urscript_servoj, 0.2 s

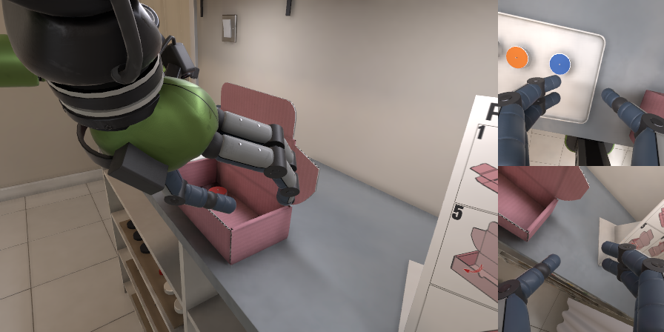R joints 5 -24 137 26 -96 37, 427 -200 173, 75 -5 -66, 44 -71 55, 50, tips 0 -34 145, 12 33 147, -12 33 146. L joints 13 9 97 42 -95 87, 565 256 93, 23 3 -97, 13 -99 1, 49, tips 0 34 145, 12 -32 147, -12 -33 147. Torso joints 747. Base. Camera 277 -385 313, 56 71 -42, 80 -60 5
servoj([0.0807, -0.4218, 2.3946, 0.4533, -1.6729, 0.6508]) # right
rq_move(154) # right
set_thumb([0.000, -0.034, 0.145]) # right
set_index([0.012, 0.033, 0.147]) # right
set_middle([-0.012, 0.033, 0.146]) # right
servoj([0.2310, 0.1533, 1.6903, 0.7262, -1.6615, 1.5233]) # left
rq_move(156) # left
set_thumb([0.000, 0.034, 0.145]) # left
set_index([0.012, -0.032, 0.147]) # left
set_middle([-0.012, -0.033, 0.147]) # left
set_torso([0.747])
set_base([0.000, 0.000, 0.0000])

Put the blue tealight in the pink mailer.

servoj([0.3028, 0.2499, 1.5567, 0.7274, -1.6778, 1.4826]) # left
set_base([0.000, 0.000, -0.0001])
